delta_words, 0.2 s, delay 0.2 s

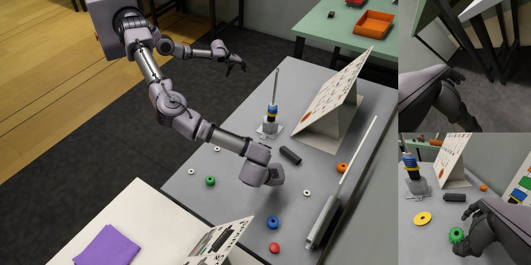R 172 937 641, -14 90 41, 97 5 22, 36, tips 15 11 125, 24 80 126, 5 44 74, -11 40 66, -27 38 59. L 133 1095 1506, 0 100 0, -93 0 -37, 96, tips 15 12 123, 26 -105 124, 5 -106 125, -16 -106 122, -40 -102 103. Base. Camera 1705, -6 73 68, 100 8 0

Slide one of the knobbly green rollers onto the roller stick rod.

R left 2 down 22 away 7 close 9t500507500i500491500m500500500r500500500l500500500 L right 0 B500500500
